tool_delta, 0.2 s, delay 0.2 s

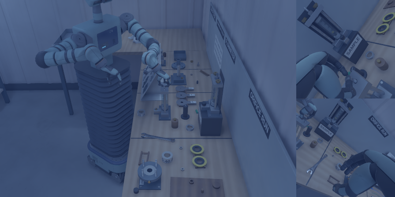R -213 767 1280, 0 100 1, 95 0 -32, 31, tips 13 18 104, 20 61 105, 5 61 106. L 63 914 1461, 0 100 0, -95 0 30, 6, tips 14 -25 91, 15 -49 92, 6 -38 53. Base. Camera 1148, -2 56 83, 100 4 0

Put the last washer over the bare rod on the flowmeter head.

R500500500500500500501t500500500i500500501m500500500 L502497509500500500494t501494497i501506498m500500500 B500500500
